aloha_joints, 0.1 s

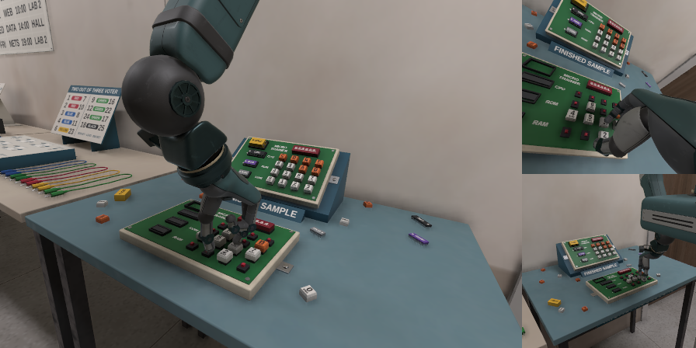R joints 9 73 139 -65 15, 340 -23 55, -3 16 -99, 93 -36 -9, 20, tips 15 21 124, 15 69 125, 6 43 74. Torso joints 843. Base. Camera 63 -249 272, 82 50 -29, 53 -85 5
[0.165, 1.280, 2.422, -1.130, 0.258, 0.21, 0.015, 0.021, 0.124, 0.015, 0.069, 0.125, 0.006, 0.043, 0.074, 0.843, 0.000, 0.000, 0.000]

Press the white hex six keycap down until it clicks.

[0.162, 1.311, 2.391, -1.112, 0.257, 0.23, 0.015, 0.021, 0.125, 0.015, 0.072, 0.126, 0.006, 0.044, 0.074, 0.842, 0.000, 0.000, 0.000]
